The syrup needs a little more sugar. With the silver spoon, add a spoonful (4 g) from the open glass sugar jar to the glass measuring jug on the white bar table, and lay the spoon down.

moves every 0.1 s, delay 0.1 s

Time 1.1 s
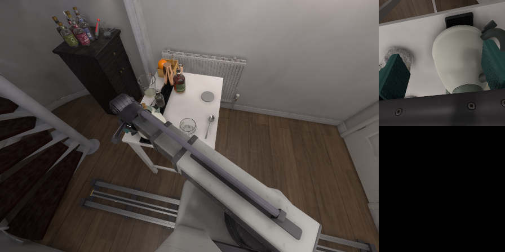C558 R445652333500600500402500521094e464603317

hold
B500496500
B500484500
B500468500
B500454500
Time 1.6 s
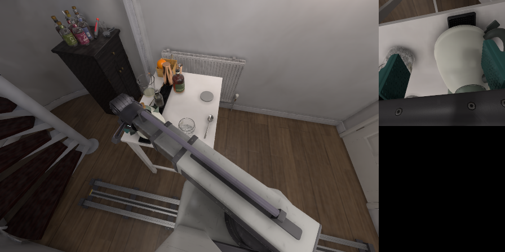C558 R445652333500600500402500521094e465603317

B500445499
B500441499
B500442500
B500448500
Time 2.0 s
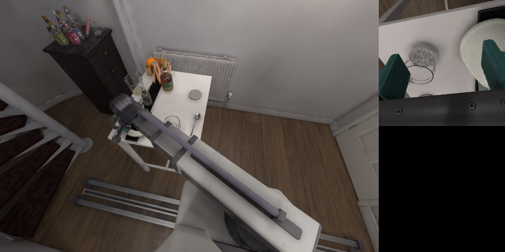C558 R445652333500600500402500521094e464603317

B500459500
B500473499
B500489500
hold
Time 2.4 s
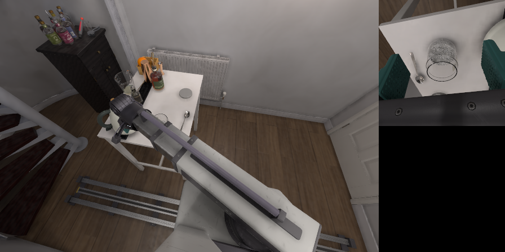C558 R445651333500600500402500521094e464603317

hold
hold
hold
hold
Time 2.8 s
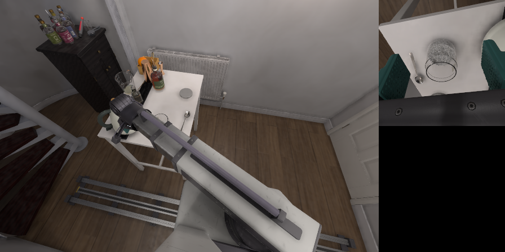C558 R445652333500600500402500521094e464603317

hold
R501500500500498500460
R503500501500494500460
R505500501500489500460
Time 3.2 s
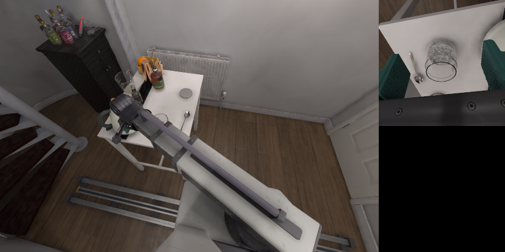C558 R446652333500600500401500515089e465603317

R507500501500483500500
R510500501499477500465
R514500501498471500500
R517500500498467499500
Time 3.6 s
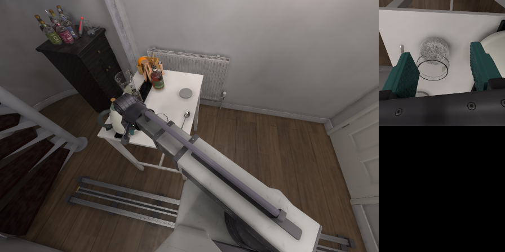C558 R449652333500600499401500486058e469603317

R519500500497465499500
R521500500497464498500
R523500501496463497500
R524499501496462496500
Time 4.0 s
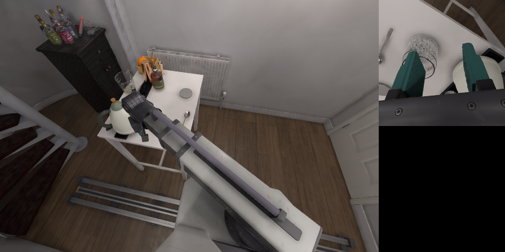C558 R458651333504600495421500439050e474603318

R525499502496463496500
R528499504497463495500
R530498506497463493500
R533498509497463491500
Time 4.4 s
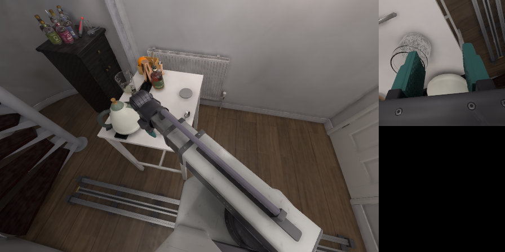C558 R469651335513599495462500407050e480603319

R534497512498464490500
R535495516499464488500
R534494521501465487500
R533492526503465486500
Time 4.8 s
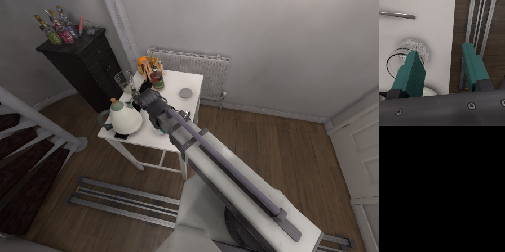C558 R485649342531595506518500402050e486603321

R530491530505465486500
R527489534507466486500
R522487538509466485500
R517485542511466485500
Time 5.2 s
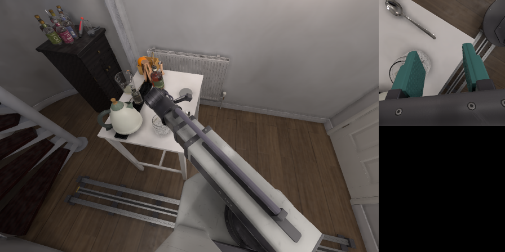C558 R495645356540586531562500422050e491603321

R511483543513467487500
R504482541514469489500
R499481538515472490500
R495482531514476493500
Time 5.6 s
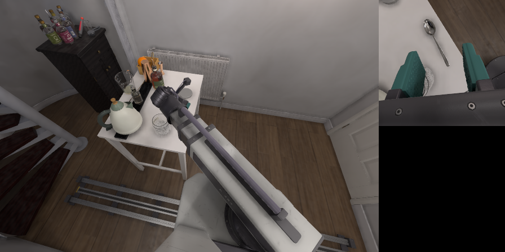C558 R497639371534574558586499449050e495603323

R494485524512481495500
R494489515508488497500
R496493509506493499500
R497496505503496500500
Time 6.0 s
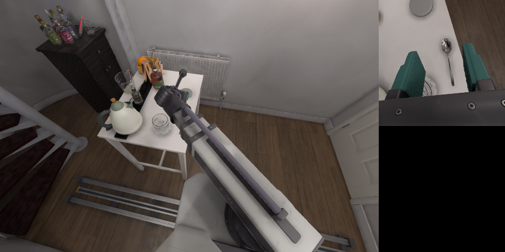C558 R495634378525565572595500468050e497603322

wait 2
R500500500
hold
R500501500
R500506500e500506500
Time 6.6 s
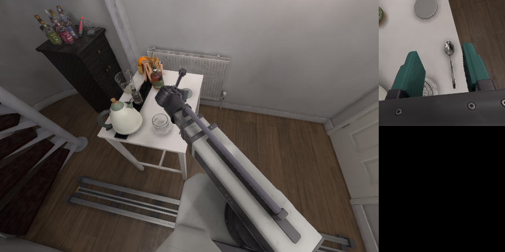C558 R495634378524564573595500469050e497603322

R500513500e500513500
R500520500e500519500
R500526500e500522501
R500531500e500524502
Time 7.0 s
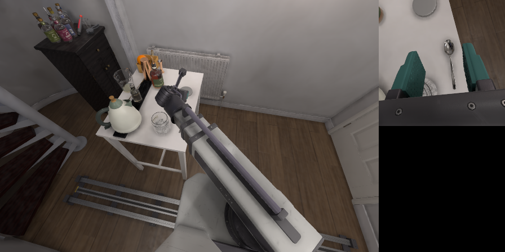C558 R495634378524565572595500469050e497603323

R500530500e500524502
R500527500e500524500
R500527500e500524500
R500528500e500524501
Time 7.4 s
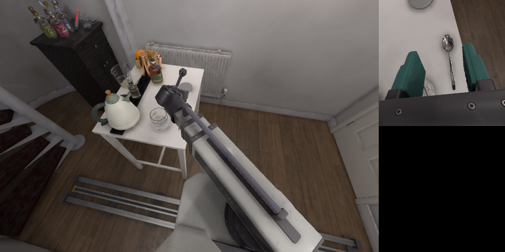C558 R495635378524566572595500469050e498603323

R500527500e500524500
R500527500e500524500
R499527500e500523500
R500527500e500523500
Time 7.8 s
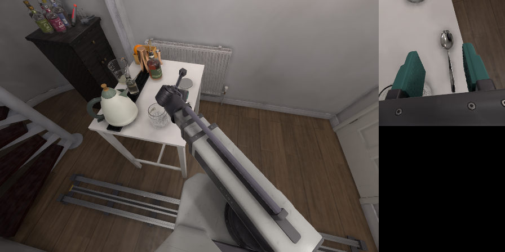C558 R495635378524566572595500469050e498603323

R500527500e500524500
R500525500e500524499
R500519500e499522498
R500512500e500514498
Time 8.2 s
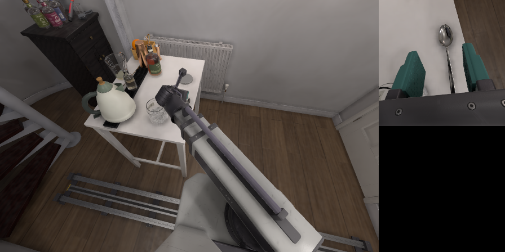C558 R495634378524564573595500469050e497602323

hold
hold
hold
hold
hold
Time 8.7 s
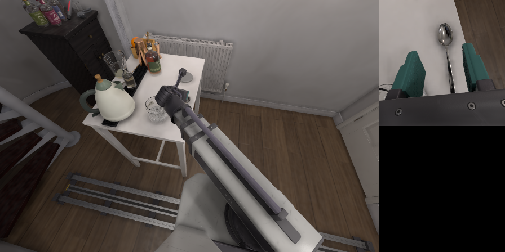C558 R495634378524564573595500469050e497603322

R500504500e500504500
R500510500e500510500
R500517500e500517500
R500523500e500521501
R500529500e500523502
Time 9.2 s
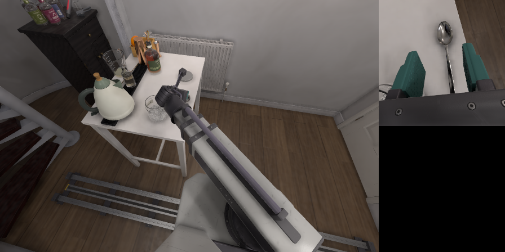C558 R495634378524565573595500469050e497603323

R500529500e500524502
R500528500e500524501
R500527500e500523500
R500528500e500524500
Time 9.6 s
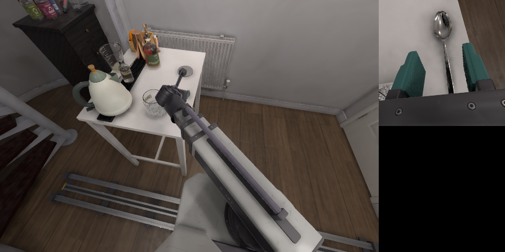C558 R495635378524566572595500469050e498603323

R500527500e500523500
R500527500e500523500
R500527500e500523500
R500526500e500524500
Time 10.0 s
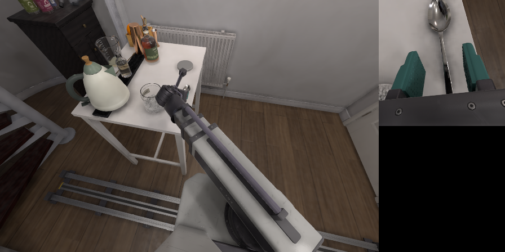C558 R495635378524566572595500469050e498604323

R500521500e499523498
R500513500e499516498
hold
hold
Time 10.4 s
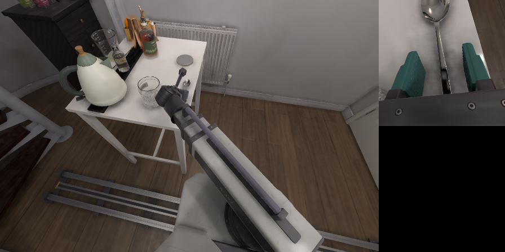C558 R495634378524564573595500469050e498603322

hold
hold
R500500500500500500460
R500500500500500500460
R500500500500500500460
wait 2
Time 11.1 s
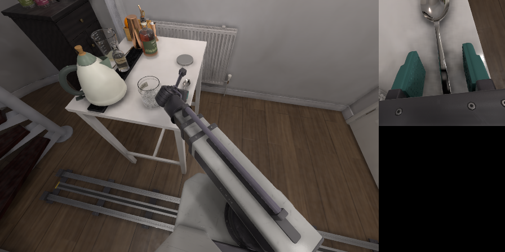C558 R495634378524564573595500469049e497603322

R500500500500500500460
R500500500500500500464
hold
hold
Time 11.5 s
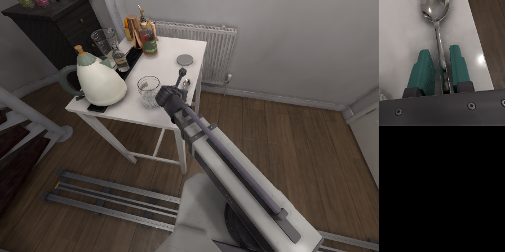C558 R495634378524564573595500469013e497603322

hold
hold
hold
R500499500
R500496500
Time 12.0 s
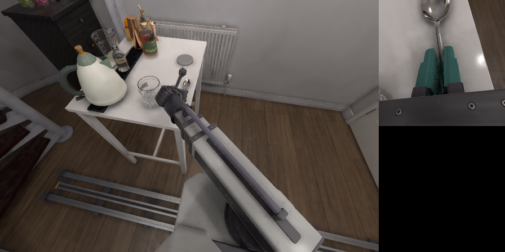C558 R495634378524564573595500469008e498603322

R500491500e500491500
R500484500e500485500
R500479500e500480499
R500474500e500477499
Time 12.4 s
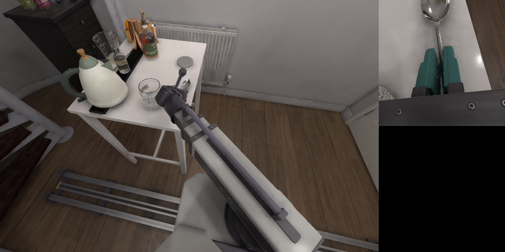C558 R495634378524564573595500469008e497603322

R500470500e499476497
R500469500e499476497
R500472500e500477498
R500472500e500477499
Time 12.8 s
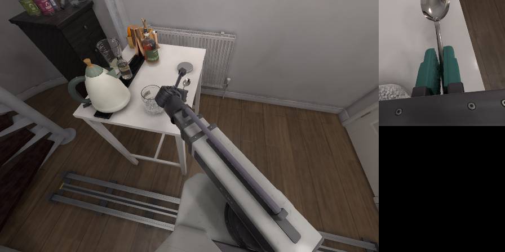C558 R495633378524563574595500469008e497603322

R500473500e500477499
R500473500e500476499
R500472500e500477499
R500472500e500476499
